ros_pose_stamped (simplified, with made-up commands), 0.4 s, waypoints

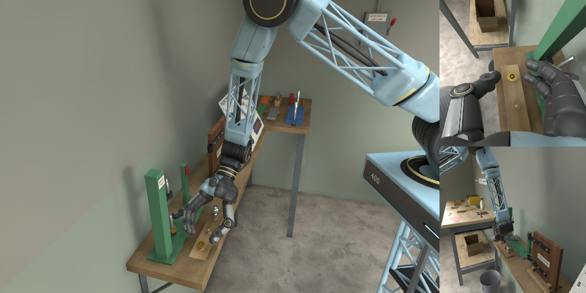R 622 -130 51, 44 59 -68, 83 -56 5, 47, tips 0 -37 176, 30 34 178, 0 33 178, -30 125 157. Camera 633 537 668, -8 -89 -45, -99 10 -1
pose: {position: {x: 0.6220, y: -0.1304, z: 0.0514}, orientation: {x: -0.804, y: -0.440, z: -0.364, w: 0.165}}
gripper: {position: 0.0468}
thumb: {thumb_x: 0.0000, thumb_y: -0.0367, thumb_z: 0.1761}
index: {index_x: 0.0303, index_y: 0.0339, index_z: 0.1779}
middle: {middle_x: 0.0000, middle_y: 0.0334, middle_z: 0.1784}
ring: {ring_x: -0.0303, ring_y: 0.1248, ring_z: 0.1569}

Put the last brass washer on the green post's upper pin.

pose: {position: {x: 0.6269, y: -0.1248, z: 0.0278}, orientation: {x: -0.804, y: -0.440, z: -0.365, w: 0.165}}
gripper: {position: 0.0187}
thumb: {thumb_x: 0.0000, thumb_y: -0.0217, thumb_z: 0.1761}
index: {index_x: 0.0303, index_y: 0.0196, index_z: 0.1779}
middle: {middle_x: 0.0000, middle_y: 0.0201, middle_z: 0.1785}
ring: {ring_x: -0.0303, ring_y: 0.1248, ring_z: 0.1571}
